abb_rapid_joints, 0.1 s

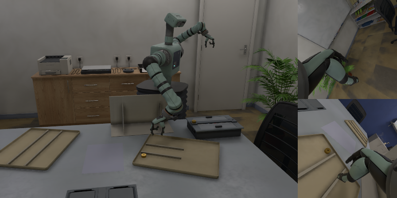R joints 25 97 -69 79 -116 91 -54, 183 -675 112, 0 1 -100, -95 -32 0, 24, tips 13 14 104, 13 64 105, 5 36 62. L joints -59 81 97 121 137 -100 46, 261 462 489, 0 0 -100, -100 0 0, 34, tips 12 -7 105, 12 -72 105, 5 -37 62. Torso joints 297. Base. Camera 632 -1883 742, -36 88 -31, 92 38 0
T_ROB_R: MoveAbsJ [24.5,97.3,-68.9,79.1,-116.0,91.1,-54.2], vmax, fine, tool0;
T_ROB_R: g_MoveTo 24.0;
T_ROB_R: Set_thumb [12.7,13.7,104.4];
T_ROB_R: Set_index [12.9,64.3,105.4];
T_ROB_R: Set_middle [5.1,36.4,62.2];
T_ROB_L: MoveAbsJ [-59.3,80.9,97.0,121.0,136.9,-100.3,45.8], vmax, fine, tool0;
T_ROB_L: g_MoveTo 34.2;
T_ROB_L: Set_thumb [12.4,-7.4,104.6];
T_ROB_L: Set_index [12.2,-71.7,105.3];
T_ROB_L: Set_middle [5.2,-36.6,62.0];
Set_torso [297.3];
Set_base [0.0,0.0,0.0];

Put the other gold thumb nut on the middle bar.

T_ROB_R: MoveAbsJ [19.6,100.0,-69.9,78.4,-116.9,76.6,-61.7], vmax, fine, tool0;
T_ROB_R: g_MoveTo 24.4;
T_ROB_R: Set_thumb [13.1,13.5,104.3];
T_ROB_R: Set_index [12.9,64.2,105.4];
T_ROB_R: Set_middle [5.1,36.4,62.4];
T_ROB_L: g_MoveTo 34.1;
T_ROB_L: Set_thumb [12.3,-6.8,104.6];
T_ROB_L: Set_index [12.2,-72.4,105.3];
T_ROB_L: Set_middle [5.2,-36.6,61.5];
Set_base [0.1,-0.1,0.0];
